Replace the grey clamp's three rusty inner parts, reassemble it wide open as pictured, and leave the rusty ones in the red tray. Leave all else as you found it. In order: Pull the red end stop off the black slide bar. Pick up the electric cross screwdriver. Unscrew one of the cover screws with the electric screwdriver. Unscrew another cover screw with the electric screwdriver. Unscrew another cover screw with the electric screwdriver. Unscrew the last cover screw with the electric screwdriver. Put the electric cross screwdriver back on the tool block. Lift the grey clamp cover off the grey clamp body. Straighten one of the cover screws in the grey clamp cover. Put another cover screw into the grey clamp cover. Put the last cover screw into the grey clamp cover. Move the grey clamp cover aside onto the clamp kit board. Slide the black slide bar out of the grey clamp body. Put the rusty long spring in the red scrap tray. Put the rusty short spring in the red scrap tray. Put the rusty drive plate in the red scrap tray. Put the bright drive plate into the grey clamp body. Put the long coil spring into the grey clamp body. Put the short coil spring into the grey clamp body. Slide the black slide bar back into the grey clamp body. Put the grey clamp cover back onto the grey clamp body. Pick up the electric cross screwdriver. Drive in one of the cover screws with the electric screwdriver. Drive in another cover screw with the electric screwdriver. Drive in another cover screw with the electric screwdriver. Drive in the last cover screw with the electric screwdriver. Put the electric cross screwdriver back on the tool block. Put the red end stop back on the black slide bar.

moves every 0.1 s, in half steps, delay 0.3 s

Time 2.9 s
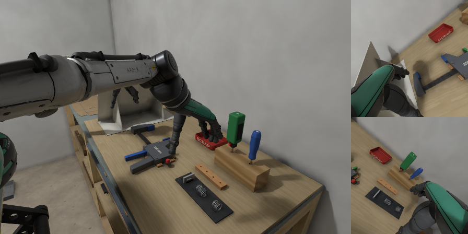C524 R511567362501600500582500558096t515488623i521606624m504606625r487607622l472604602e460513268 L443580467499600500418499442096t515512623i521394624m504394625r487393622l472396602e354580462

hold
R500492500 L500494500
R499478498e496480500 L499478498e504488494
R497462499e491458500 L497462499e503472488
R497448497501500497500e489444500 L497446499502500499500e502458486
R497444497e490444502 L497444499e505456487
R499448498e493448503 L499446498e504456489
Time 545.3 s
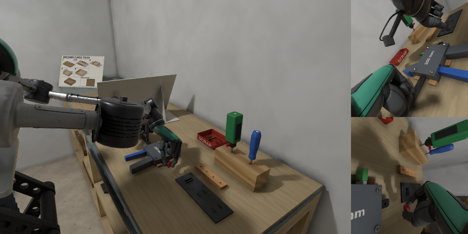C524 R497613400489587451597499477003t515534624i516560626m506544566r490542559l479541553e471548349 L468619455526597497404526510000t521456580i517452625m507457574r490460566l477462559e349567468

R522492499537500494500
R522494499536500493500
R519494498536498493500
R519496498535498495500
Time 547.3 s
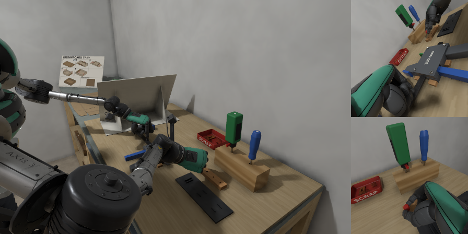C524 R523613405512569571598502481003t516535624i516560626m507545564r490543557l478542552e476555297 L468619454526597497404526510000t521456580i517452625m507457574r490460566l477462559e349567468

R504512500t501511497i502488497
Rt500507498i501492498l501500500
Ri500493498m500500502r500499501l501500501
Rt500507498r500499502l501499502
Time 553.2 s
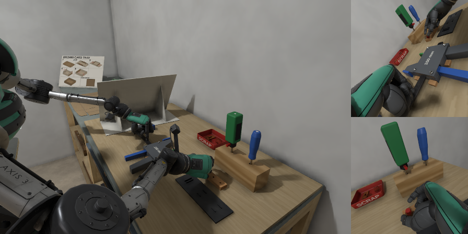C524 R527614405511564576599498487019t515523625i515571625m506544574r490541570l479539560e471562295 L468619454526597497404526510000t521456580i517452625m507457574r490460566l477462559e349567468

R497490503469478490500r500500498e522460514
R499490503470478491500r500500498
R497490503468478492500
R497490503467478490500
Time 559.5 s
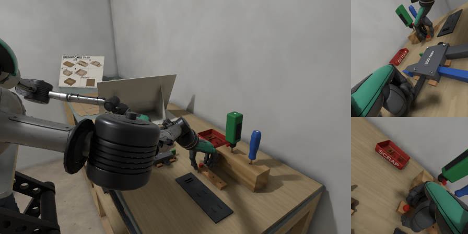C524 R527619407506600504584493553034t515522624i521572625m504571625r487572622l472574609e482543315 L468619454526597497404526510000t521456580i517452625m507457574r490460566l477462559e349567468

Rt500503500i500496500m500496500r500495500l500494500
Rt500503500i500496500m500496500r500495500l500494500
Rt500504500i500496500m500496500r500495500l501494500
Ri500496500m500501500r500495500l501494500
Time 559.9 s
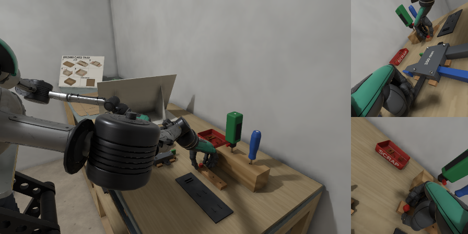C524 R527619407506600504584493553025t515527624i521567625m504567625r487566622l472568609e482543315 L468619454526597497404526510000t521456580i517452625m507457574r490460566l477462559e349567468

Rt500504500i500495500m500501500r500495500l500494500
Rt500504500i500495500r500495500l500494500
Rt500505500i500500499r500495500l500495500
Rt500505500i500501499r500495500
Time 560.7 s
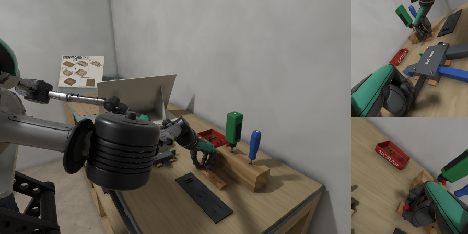C524 R527618407506600504584493553015t515533625i521562625m504565625r487554622l472554610e482543315 L468619454526597497404526510000t521456580i517452625m507457574r490460566l477462559e349567468

hold
Rt502520492i499488496m500497499
Rt503520493r500499500l500499500
hold
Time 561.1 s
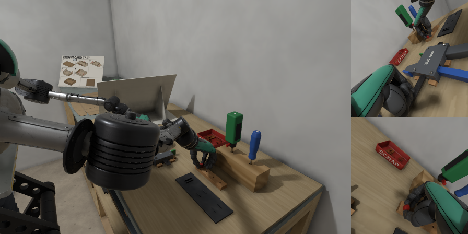C524 R527618407506600504584493553011t515535624i521560625m504562624r487556622l472558610e482543315 L468619454526597497404526510000t521456580i517452625m507457574r490460566l477462559e349567468

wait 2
R500500500
hold
R500498500
R500496500
R501492502
R501488502
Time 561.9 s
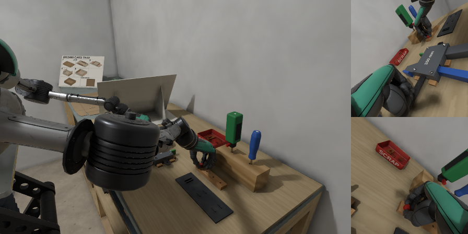C524 R527618406506600504585493553009t515536624i521561626m504559623r487556622l472558610e482543314 L468619454526597497404526510000t521456580i517452625m507457574r490460566l477462559e349567468

R500486500i499485495m500499500
R500484500
R500484500
R497486499500500500500t505516494
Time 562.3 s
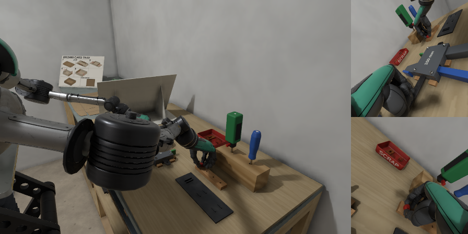C524 R526617407506600504584493553008t514537624i521561626m504559623r487556622l472557610e482542314 L468619454526597497404526510000t521456580i517452625m507457574r490460566l477462559e349567468

R490478502
R477474503
R455482507
R436494509500502500500e501496502
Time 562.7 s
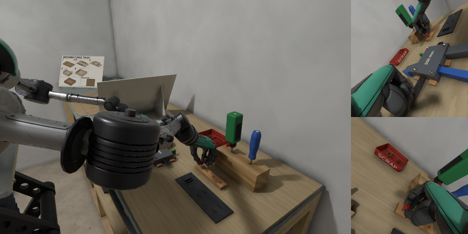C524 R526614407507600504584492553007t513538624i522561626m504559624r487556622l472557610e482541313 L468619454526597497404526510000t521456580i517452625m507457574r490460566l477462559e349567468

R426500511t506513496i498485495
R427500513t506515495i498484495
R426502511t506516494i498484494
R428500510t505515495i499485495
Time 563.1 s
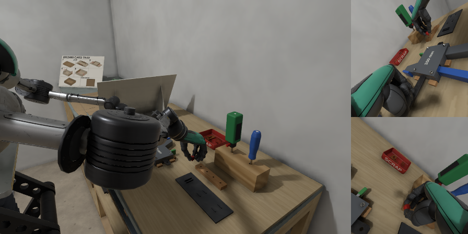C524 R516611408507600504585492552007t513538624i522561626m504559623r487556622l472557610e483540312 L468619454526597497404526510000t521456580i517452625m507457574r490460566l477462559e349567468

R432502510t504511496i499487495m500501500
R443506510e498504516
R463514506
R484518503t503507498i500491497m500502501
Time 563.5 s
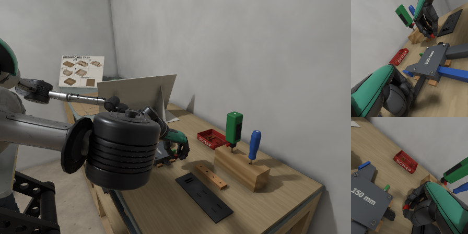C524 R501611411507600504585492552008t515537624i521561626m504558623r487556622l472557610e482541313 L468619454526597497404526510000t521456580i517452625m507457574r490460566l477462559e349567468

R496516500
R500506500
hold
hold
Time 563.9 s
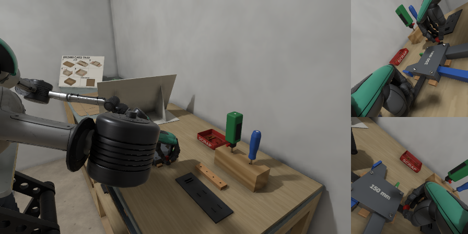C524 R494614412507600504585492552010t516535624i521560626m504560624r487556622l472557610e482543316 L468619454526597497404526510000t521456580i517452625m507457574r490460566l477462559e349567468

hold
R502500499
R504502500
hold
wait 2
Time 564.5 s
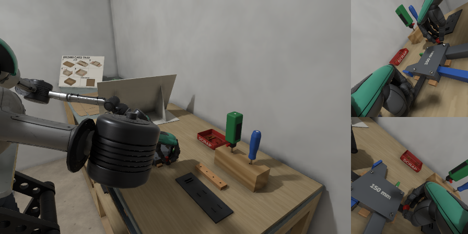C524 R494615412507600504585492552010t516535624i521560626m504561624r487556622l472557610e482543316 L468619454526597497404526510000t521456580i517452625m507457574r490460566l477462559e349567467

hold
Rt501508497
R500500500
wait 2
R498500501
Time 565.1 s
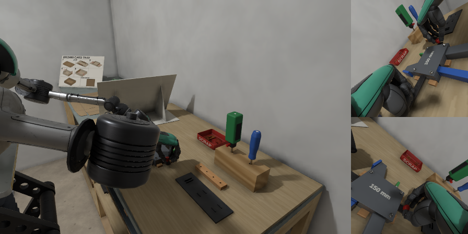C524 R495615412507600504585492552010t516535624i521560626m504561624r487556622l472557610e482544316 L468619454526597497404526510000t521456580i517452625m507457574r490460566l477462559e349567467

R498502501
hold
R500504500
R500504500
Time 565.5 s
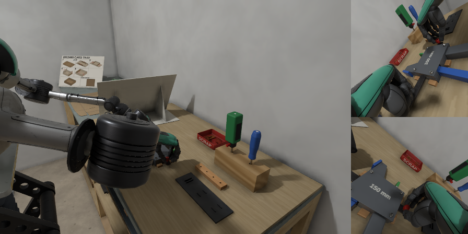C524 R495615412507600504585492552010t515535624i521560626m504561624r487556622l472557610e482544316 L468619454526597497404526510000t521456580i517452625m507457574r490460566l477462559e349567467

R500504500
R499504498
hold
hold
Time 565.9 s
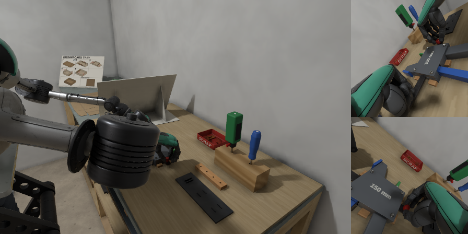C524 R495616413507600504585492552010t515535624i521560626m504561624r487556622l472557610e481544317 L468619454526597497404526510000t521456580i517452625m507457574r490460566l477462559e349567467

Rt502511497i499489497m500499500
R501504497t502513497
R498504496t502515496i499487496m500498500
Rt502516495i500485495m500498499
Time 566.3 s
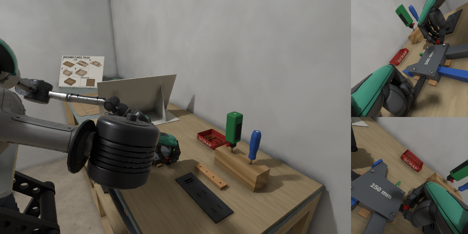C524 R495616412507600504585492552010t515535624i521560626m504561624r487556622l472557610e481544317 L468619454526597497404526510000t521456580i517452625m507457574r490460566l477462559e349567467

R500504500t503517494i500483494
R501504502t503516494
R501504502
R502504499
